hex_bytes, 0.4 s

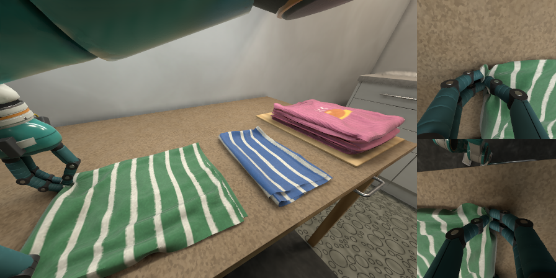R -241 248 43, 5 100 3, -91 5 -40, 0, tips 0 -3 146, 12 13 148, -12 12 147. L -329 246 220, 4 100 3, 92 -5 40, 0, tips 0 4 146, 12 -12 148, -12 -9 147. Base. Head 0 32. Camera 1066, 0 52 85, 100 0 0

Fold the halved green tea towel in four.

8057D173178080B7E9FEC8008008008008008008008008007FA827731864830802FFF800800800800800800800800800800800800800800
